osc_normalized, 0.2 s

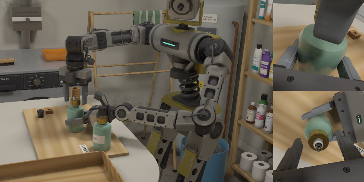R 556 -8 135, 0 0 -100, -52 85 0, 64. L 566 -18 56, 64 -72 -25, -75 -66 0, 63. Base. Camera 1234 1238 653, -58 -75 -32, -80 60 4

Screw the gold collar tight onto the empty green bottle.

[0.000, 0.000, 0.000, 0.000, -0.001, 0.005, 0.36, 0.000, 0.000, 0.000, 0.000, 0.000, 0.000, 0.04, 0.000, 0.000, 0.000]
